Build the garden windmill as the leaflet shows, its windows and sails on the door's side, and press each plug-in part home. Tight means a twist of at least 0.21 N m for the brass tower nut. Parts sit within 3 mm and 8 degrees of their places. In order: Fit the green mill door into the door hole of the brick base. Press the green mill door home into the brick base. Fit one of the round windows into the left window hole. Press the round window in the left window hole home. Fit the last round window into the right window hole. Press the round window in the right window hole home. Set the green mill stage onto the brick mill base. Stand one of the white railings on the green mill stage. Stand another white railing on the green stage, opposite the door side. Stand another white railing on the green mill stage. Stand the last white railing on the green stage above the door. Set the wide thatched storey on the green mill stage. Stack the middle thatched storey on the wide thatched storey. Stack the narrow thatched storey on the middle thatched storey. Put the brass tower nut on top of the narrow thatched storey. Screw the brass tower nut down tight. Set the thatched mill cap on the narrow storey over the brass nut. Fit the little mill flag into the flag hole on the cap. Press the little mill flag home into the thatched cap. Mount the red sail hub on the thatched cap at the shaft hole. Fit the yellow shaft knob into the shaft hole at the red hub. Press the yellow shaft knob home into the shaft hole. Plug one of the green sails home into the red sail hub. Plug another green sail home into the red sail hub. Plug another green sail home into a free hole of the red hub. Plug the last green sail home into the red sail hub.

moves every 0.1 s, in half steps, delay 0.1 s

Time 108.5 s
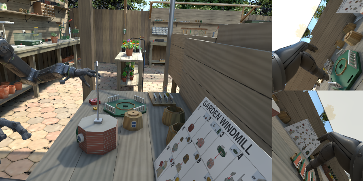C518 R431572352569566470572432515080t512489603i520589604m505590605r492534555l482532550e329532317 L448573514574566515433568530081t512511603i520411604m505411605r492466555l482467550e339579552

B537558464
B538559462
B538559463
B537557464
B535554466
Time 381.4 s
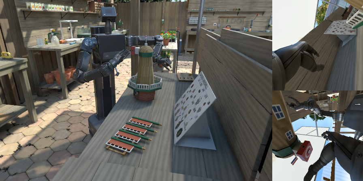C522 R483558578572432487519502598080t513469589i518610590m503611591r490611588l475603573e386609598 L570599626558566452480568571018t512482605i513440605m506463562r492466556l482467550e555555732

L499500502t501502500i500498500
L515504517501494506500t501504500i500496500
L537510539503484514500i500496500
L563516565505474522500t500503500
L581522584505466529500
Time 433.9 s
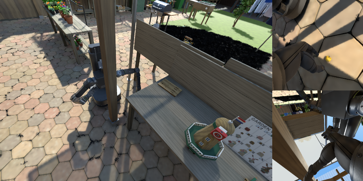C547 R411756468572432486521502598080t513469589i518610590m503611591r490611588l474606569e326825490 L548891575553585501581449528024t512486604i513435605m505463562r492466555l482467550e530786624

L500444504465474472500
L501456506461478478500e460474555
L503474506458486487500
L503490506457492495500
L503508508458498505500
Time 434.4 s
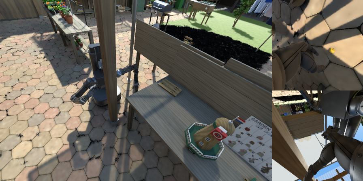C547 R410756468572432486521502598080t513469589i518610590m503611591r490611588l474606569e326825490 L549880576568573493564446554024t512486604i513435605m505463562r492466555l482467550e523778636

L505520509461502512500
L509534509466506520500e533496456
L509546507471510525500
L507562505476516535500
L507580505483518542500
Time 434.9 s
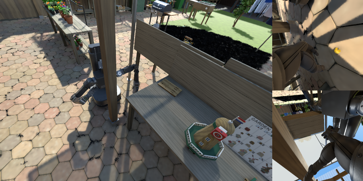C547 R410756468572432485521502598080t513469589i518610590m503611591r490611588l474606569e326825490 L551885577561574472569468565024t512486604i513435605m505463562r492466555l482467550e525778632

L507592507489520548500
L505590507495518545500
L503568506498514534500
L502538504500508520500
hold
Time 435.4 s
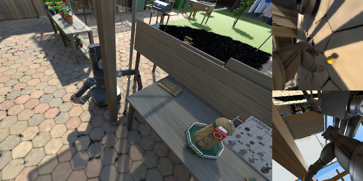C547 R411756468572432486521502598080t513469589i518610590m503611591r490611588l474606569e326825490 L551902577532585459582497557024t512486604i513435605m505463562r492466555l482467550e531796621

hold
hold
hold
hold
L504520496
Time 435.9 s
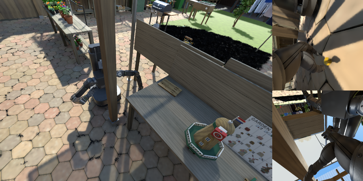C547 R410756468572432486521502598080t513469589i518610590m503611591r490611588l474606569e326825490 L551904578528587459583500556024t512486604i513435605m505463562r492466555l482467550e531799619

L507540491
L509554489
L507550489
L505534493
L502518496
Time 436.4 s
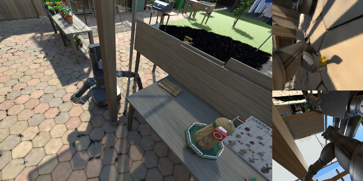C547 R410756468572432486521502598080t513469589i518610590m503611591r490611588l474606569e326825490 L552912576528587458583500556024t512486604i513435605m505463562r492466555l482467550e530807615

hold
hold
hold
L500498500
hold
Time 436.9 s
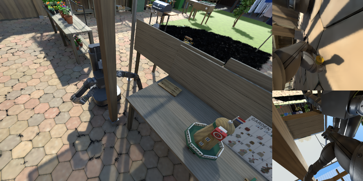C547 R410756468572432486521502598080t513469589i518610590m503611591r490611588l474606569e326825490 L552914576528587458583500556024t512486604i513435605m505463562r492466555l482467550e530809614

hold
hold
hold
hold
hold
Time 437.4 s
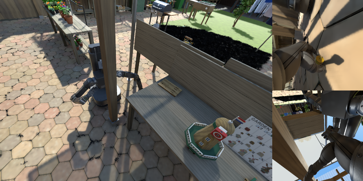C547 R410756468572432486521502598080t513469589i518610590m503611591r490611588l474606569e326825490 L552914576528587459583500556024t512486604i513435605m505463562r492466555l482467550e530809614

Lt500495500i500503500
Lt500494500i500509500
Lt500494500i500511500
Lt500495500i500504500
Lt500499500i500501500
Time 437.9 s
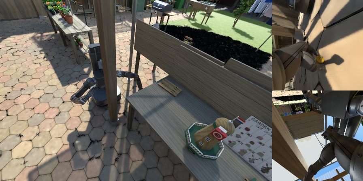C547 R410756468572432486521502598080t513469589i518610590m503611591r490611588l474606569e326825490 L552914576528587459583500556016t512481605i513442605m505463562r492466555l482467550e530809614

Lt500496499i500503499
Lt501491498i501509498m500500498r500500498l500500498
Lt501487497i501513497m500500497
Lr500500497l501500498
Lt501487497i502513497m500500497l501499498
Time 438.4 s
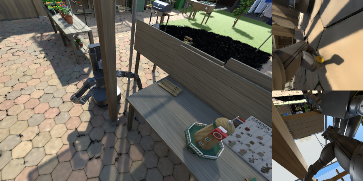C547 R410756468572432486521502598080t513469589i518610590m503611591r490611588l474606569e326825490 L553914576528587459583500556013t513479604i513444605m505463560r492466554l482467548e530809614

Lt501486497r500500498
Lm500500497r500500498l500500498
Lr500500498l500500498
hold
Li501513496m500500498r500500498l500500498
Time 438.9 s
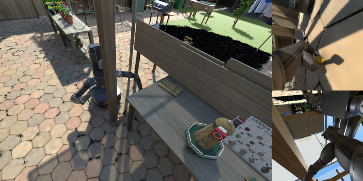C547 R410756468572432486521502598080t513469589i518610590m503611591r490611588l474606569e326825490 L552914576528587459583500556013t512479605i513444605m505463556r492466551l483467546e530809614

hold
hold
Lm500499498r499499499l500499499
hold
hold
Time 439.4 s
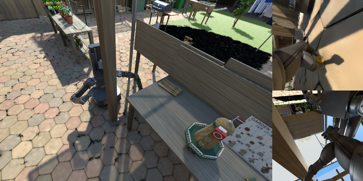C547 R410756468572432486521502598080t513469589i518610590m503611591r490611588l474606569e326825490 L552914576528587459583500556013t512479605i512444605m505463554r492466549l482467544e530809614

hold
Lr500499499l500499499
hold
hold
hold
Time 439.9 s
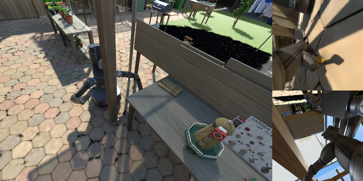C547 R410756468572432486521502598080t513469589i518610590m503611591r490611588l474606569e326825490 L552914576528587459583500556013t512479605i512444605m505462553r491465547l482465543e530809614

hold
hold
hold
hold
hold
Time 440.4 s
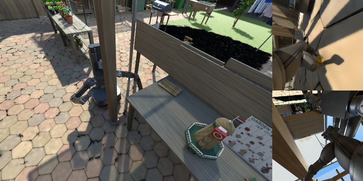C547 R410756468572432486521502598080t513469589i518610590m503611591r490611588l474606569e326825490 L552914576528587459583500556013t512479605i512444605m505462553r491465547l482465542e530809614

hold
hold
L500470500
L500440500
L498418496
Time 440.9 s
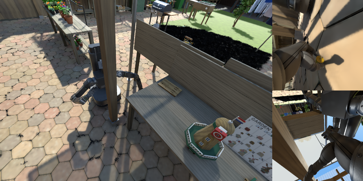C547 R411756468572432486521502598080t513469589i518610590m503611591r490611588l474606569e326825490 L552913576528587459583500556013t512479605i512444605m505462553r491465547l482465542e530808614

L495414491
L486418479
L478420468
L466416449
L458410434
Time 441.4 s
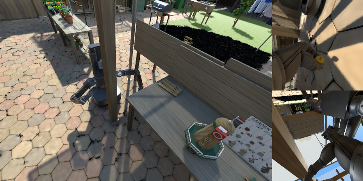C547 R410756468572432486521502598080t513469589i518610590m503611591r490611588l474606569e326825490 L551897573529587459583499556013t512479605i512444605m505462553r491465547l482465542e531792622

L451402425
L449400421
L447398420
L449398419
L448398417
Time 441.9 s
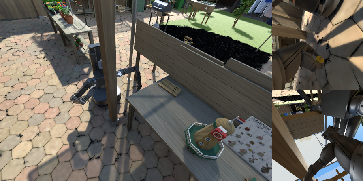C547 R410756468572432486521502598080t513469589i518610590m503611591r490611588l474606569e326825490 L541877558529587459583499556013t512479605i512444605m505462553r491465547l482465542e528780628

L446400418
L444402416e500482498
L444406414
L444408412
L441412408
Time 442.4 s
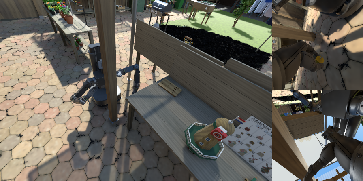C547 R410756468572432485521502598080t513469589i518610590m503611591r490611588l474606569e326825490 L530856541528587459583499556013t512479605i512444605m505462553r491465547l482465542e528774628

L437416406
L437418405
L439422404
L439424402
L438428400
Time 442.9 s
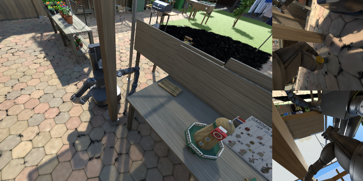C547 R410756468572432485521502598080t513469589i518610590m503611591r490611588l474606569e326824490 L517839521528587459583499555013t512479605i512444605m505462553r491465547l482465542e532783621

L436430399
L434430399e518582359
L434432401
L442440412t500487496r500499499
L452450429
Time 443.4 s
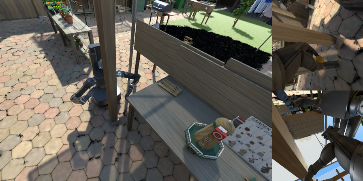C547 R410756468572432485521502598080t513469589i518610590m503611591r490611588l474606569e326825490 L504825500528587459583500556013t512479605i512444605m505462553r491465547l482465542e537803596

L469468455
hold
hold
hold
hold
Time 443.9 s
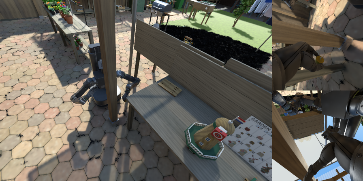C547 R410756468572432485521502598080t513469589i518610590m503611591r490611588l474606569e326825490 L497818490528587459583500556013t511479604i512444605m505462553r492464547l482465542e536805581

hold
R500496500 L500496500
R500492500e500492500 L500492500e500492500
R500484502e500484500 L500484500e500484500
R500474502e500474502 L498474502e500474500
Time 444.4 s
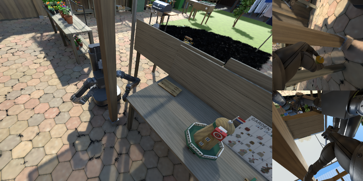C547 R410756468572432486521502598080t513469589i518610590m503611591r490611588l474606569e326824490 L497818490528587459583500556013t511479604i512444605m505462553r492464547l482465542e536805581

R500466502e500466502 L498466502e500466500
R500456502e500456500 L500456502e500456500
R498448502e500450498 L500448500e500450498
R498440502e500444496 L500440500e502446496
R500436500e501444494 L500436500e502444496
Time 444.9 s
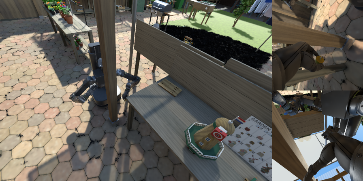C547 R410748468572432485521502598080t513469589i518610590m503611591r490611588l474606569e326817490 L497810490528587459583500556013t511479604i512444605m505462553r492464547l482465542e536798581

R500438500e502444496 L500438502e500444496
R500444500e502446498 L500442502e500446498
R500446502e500448500 L500446502e500448500
R500446502e500448500 L500446500e500448498
R500444502e500446500 L500446500t502487497e500446498
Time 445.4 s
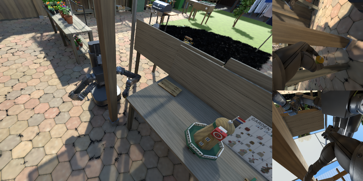C547 R410736468572432485521502598080t513469589i518610590m503611591r490611588l474606569e326805489 L497798490528587459583500556013t511479604i512444605m505462553r492464547l482465542e536786580

R498444502e500446500 L500444500e500446498
R498446502e500448500 L500446502e500446500
R498448502e500450500 L500448502e500448500
R500450502e500450500 L500450502e500450500
R500450502e500450500 L500450502e500450500
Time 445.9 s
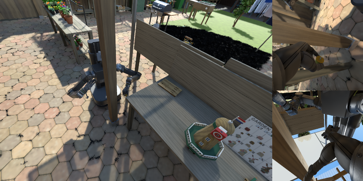C547 R410725468572432486521502598080t513469589i518610590m503611591r490611588l474606569e326794489 L497787490528587459583500556013t512479604i512444605m505462553r492464547l482465542e536775580

R500450502e500450500 L500450502e500450498
R500452502e500452502 L498452502e500452500
R500448502e500450500 L498448500e500450498
R500448502e502448500 L500448500e500450498
R498446502e500448500 L500446500e500448498
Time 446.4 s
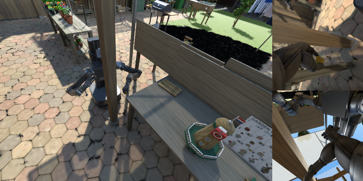C547 R410714468572432485521502598080t513469589i518610590m503611591r490611588l474606569e326784489 L497776490528587459583500556013t512479604i512444605m505462553r492464547l482465542e536765581

R498448502e500448500 L500448502e500450500
R498450502e500450500 L500448502e500450500
R500450500e502450500 L500450502e500452500
R500448500e502448500 L500448502e500448498
R500448502e502448500 L500448502e500448500
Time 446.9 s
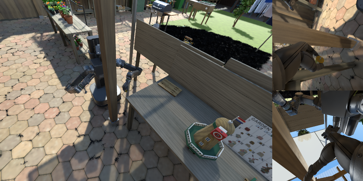C547 R410704468572432486521502598080t513469589i518610590m503611591r490611588l474606569e325773489 L497766490528587459583500556013t512479604i512444605m505462553r492464547l482465542e536754580

R500446502e500448500 L498446502e500448498
R500446502e500448500 L498446500e500448498
R500446502e500446500 L500446500e500448498
R498448502e500446500 L500448500e500446500
R498446502e500448500 L500446502e500448500
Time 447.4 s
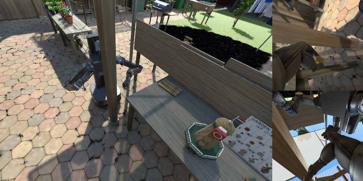C547 R410693468572432485521502598080t513469589i518610590m503611591r490611588l474606569e326762489 L497755490528587459583500556013t512479604i512444605m505462553r492464547l482465542e536743580

R498446502e500448500 L500446502e500448500
R500446502e502448500 L500448502e500448500
R500446502e500446500 L500446502e500448500
R500446502e500446500 L500446502e500446498
R500448502e500448500 L498446502e500448498
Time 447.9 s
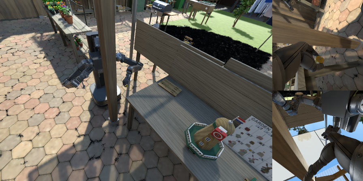C547 R410682468572432485521502598080t513469589i518610590m503611591r490611588l474606569e326751489 L497744490528587459583500556013t512479604i512444605m505462553r492464547l482465542e536732581

R498454502e500452504 L498452502e500450500
R498462502e501456506 L500462502e498454502
R498470502e501466506 L500472502e498466502
R500480502e500478502 L500482502e498478500
hold
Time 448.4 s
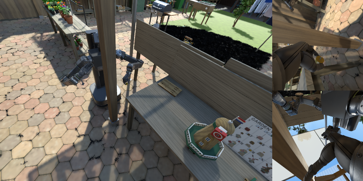C547 R410673468572432486521502598080t513469589i518610590m503611591r490611588l474606569e325741490 L497735490528587459583500556013t512479604i512444605m505462553r492464547l482465542e536722581

hold
hold
hold
hold
hold
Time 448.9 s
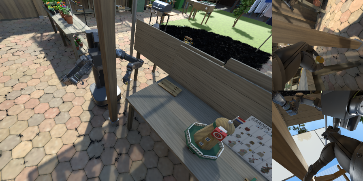C547 R410672468572432485521502598080t513469589i518610590m503611591r490611588l474606569e326740490 L497734490528587459583500556013t512479604i512444605m505462553r492464547l482465542e536721581

R500496502 L500494500
R500490502e502490500 L500488500e500490498
R498480502e500482500 L500480502e500482498
R498470502e500472500 L498470502e500472500
R498462502e500462500 L498462502e500464500
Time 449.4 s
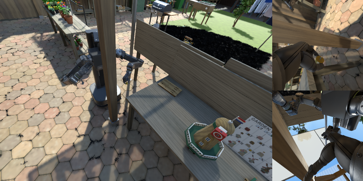C547 R410670468572432486521502598080t513469589i518610590m503611591r490611588l474606569e326739490 L497732490528587459583500556013t512479604i512444605m505462553r492464547l482465542e536720581

R500452502e500454500 L498452502e500454498
R500444502e502446498 L500444502e500448498
R500436502e501442494 L500438502e502442496
R500434502e501442494 L500436502e501442494
R498440502e500444496 L500440502e502444496
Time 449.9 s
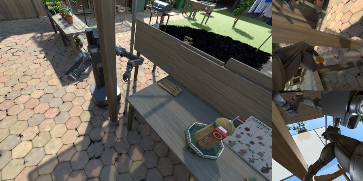C547 R410660468572432486521502598080t513469589i518610590m503611591r490611588l474606569e326729490 L497722490528587459583500556013t512479604i512444605m505462553r492464547l482465542e536710581

R498446502e500448498 L500444502e500448496
R498450502e500450500 L500450502e500452498
R500448502e502450500 L500448502e500450498
R500446502e502448500 L500446502e500448498
R500444502e502446500 L500444502e500446498
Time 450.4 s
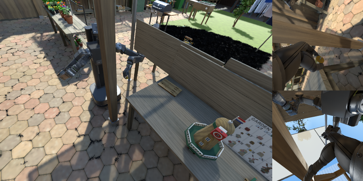C547 R410649468572432486521502598080t513469589i518610590m503611591r490611588l474606569e326718489 L497711490528587459583500556013t512479604i512444605m505462553r492464547l482465542e536699581

R498446502e500446500 L498446502e500446498
R498448502e500448500 L498448502e500448498
R500450502e500450500 L500448502e500450498
R500450504e500450500 L500448502e500450498
R500448504e500450500 L500448502e500450498
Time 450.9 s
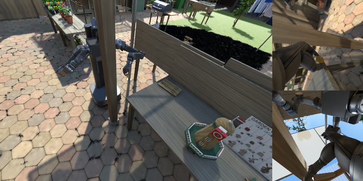C547 R410638468572432486521502598080t513469589i518610590m503611591r490611588l474606569e326707489 L497700490528587459583500556013t512479604i512444605m505462553r492464547l482465542e536688581

R498448504e500448500 L500448502e500450498
R498448502e500448500 L500448502e500448498
R498448502e500448500 L500450502e500448498
R500448502e502450500 L498450502e500448498
R500446502e502448498 L498446502e500448498
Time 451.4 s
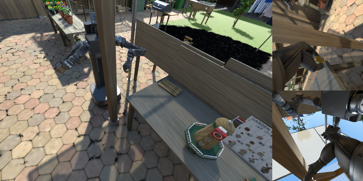C547 R410627468572432486521502598080t513469589i518610590m503611591r490611588l474606569e325696489 L497689490528587459583500556013t512479604i512444605m505462553r492464547l482465542e536677581

R500446502e502448498 L498446502e500448498
R498448502e500448500 L500446502e500448498
R498446502e500448500 L500446502e500448498
R498448502e500448500 L500448502e500448498
R500446502e500448498 L500448502e500448498
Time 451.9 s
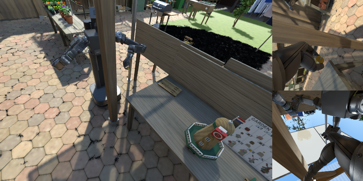C547 R410616468572432486521502598080t513469589i518610590m503611591r490611588l474606569e326686489 L497678490528587459583500556013t512479604i512444605m505462553r492464547l482465542e536666581

R500450504e500450500 L500450502e500450498
R500450504e502450500 L500450502e500450498
R500450504e500450502 L498450502e500450498
R498448502e500448500 L498448502e500448498
R498446502e500448500 L498446502e500450498
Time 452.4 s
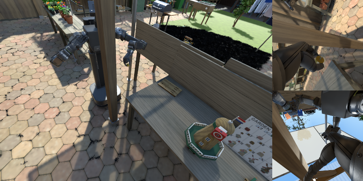C547 R410606468572432485521502598080t513469589i518610590m503611591r490611588l474606569e326675489 L497668490528587459583500556013t512479604i512444605m505462553r492464547l482465542e536656581

R498446502e502448498 L500446502e500448498
R500446502e502448498 L500446502e500450498
R500448502e500448500 L500448502e500448498
R500450502e500448502 L500450502e500450500
R498456504e501450506 L498454502e498450502
